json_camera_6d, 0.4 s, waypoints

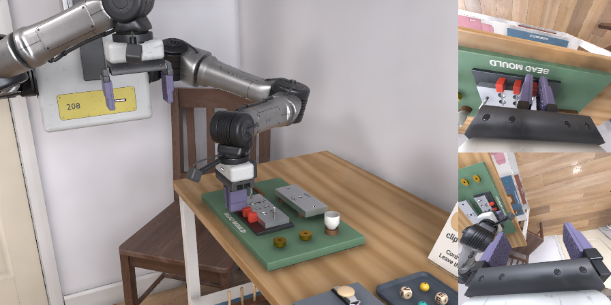R -163 -99 913, 5 94 33, -93 16 -33, 94. L 15 112 1115, 5 94 33, -39 -28 87, 11. Camera 527, -5 -94 -33
{"right": {"position": [-0.163, -0.099, 0.913], "rotation": [0.361, 0.294, -0.885, -0.932, 0.161, -0.326], "gripper": 0.094}, "left": {"position": [0.015, 0.112, 1.115], "rotation": [-0.919, 0.173, -0.356, -0.392, -0.284, 0.875], "gripper": 0.011}}

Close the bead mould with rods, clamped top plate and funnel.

{"right": {"position": [-0.163, -0.099, 0.913], "rotation": [0.361, 0.294, -0.885, -0.932, 0.161, -0.326], "gripper": 0.094}, "left": {"position": [0.018, 0.113, 1.116], "rotation": [-0.918, 0.173, -0.356, -0.393, -0.284, 0.875], "gripper": 0.000}}
